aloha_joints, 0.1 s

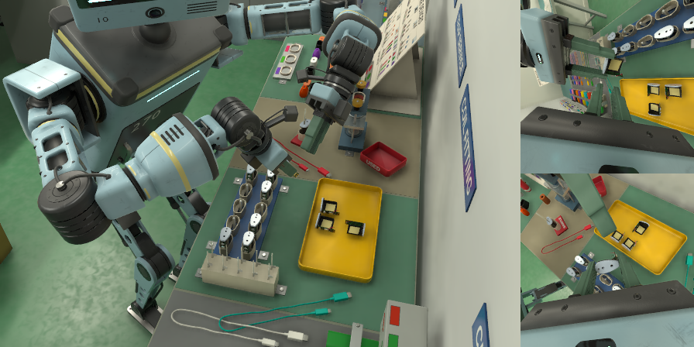R joints 127 33 -78 105 101 -67 1, 511 -11 993, 12 57 -81, 95 -30 -7, 40. L joints 133 39 -87 97 -56 56 49, 540 39 1025, 5 -74 -67, 10 67 -74, 17. Torso joints 331. Base. Camera 991 -685 1720, -46 57 -67, 78 63 0
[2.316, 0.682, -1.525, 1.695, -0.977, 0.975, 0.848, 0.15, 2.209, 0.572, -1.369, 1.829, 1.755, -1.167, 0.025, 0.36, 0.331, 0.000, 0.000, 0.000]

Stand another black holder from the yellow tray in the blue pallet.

[2.350, 0.627, -1.600, 1.587, -1.028, 1.064, 0.914, 0.43, 2.278, 0.523, -1.425, 1.895, 1.747, -1.265, 0.342, 0.31, 0.331, 0.000, 0.000, 0.000]
